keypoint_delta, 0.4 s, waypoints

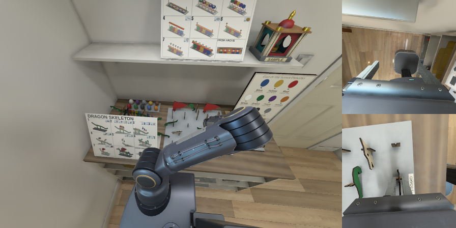R 253 712 347, 18 98 -1, -9 0 -100, 16. L -450 437 -222, 0 100 0, 7 0 100, 110. Base. Head -86 49. Camera 761, 0 76 65, 100 0 0

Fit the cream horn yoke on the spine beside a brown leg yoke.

R500502500499500484501500515 L500500500 B500500500 E500500
